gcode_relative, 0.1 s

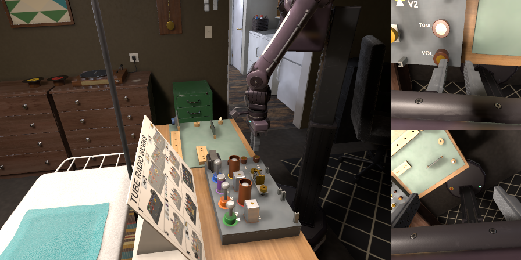R 435 87 574, 0 0 -100, 0 -100 0, 110. L 149 439 102, 0 0 -100, 45 -89 0, 24. Base. Camera 41 1250 595, 35 -81 -46, -93 -37 -5

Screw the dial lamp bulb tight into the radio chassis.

T1 G91 G1 X0.4 Y0.1 Z-0.2
T2 G91 G1 X15.0 Y-20.9 Z-1.0 A0.0 B0.0 C-1.6 S24.5
